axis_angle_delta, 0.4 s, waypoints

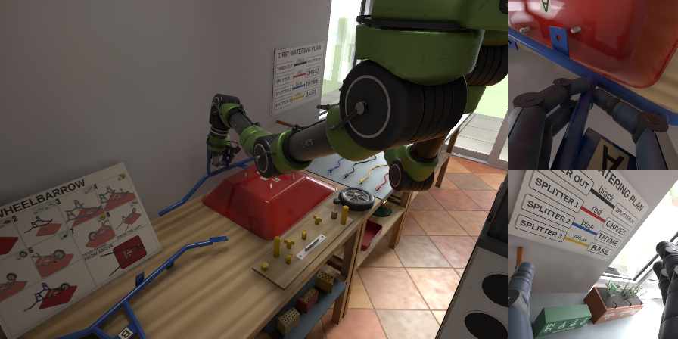R 598 -587 340, 88 -48 1, -39 -69 61, 126, tips 0 -75 146, 12 74 147, -12 74 147. L 733 -67 175, 22 -42 -88, -3 90 -44, 0, tips 0 7 144, 12 -12 146, -12 -6 145. Base. Camera -51 672 730, 57 -66 -48, -75 -66 1

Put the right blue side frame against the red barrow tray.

right position: 0.0 0.0 0.0; rotation: -0.93 -0.37 -0.04 0.1; thumb: 0.0 0.0 0.0; index: 0.0 0.0 0.0; middle: 0.0 0.0 0.0
left position: -0.1 0.2 -1.2; rotation: -0.08 -0.11 -0.99 4.3; thumb: 0.0 -1.9 -0.9; index: 0.0 3.3 -2.2; middle: 0.0 1.7 -0.9
base: 0.0 0.0 0.0
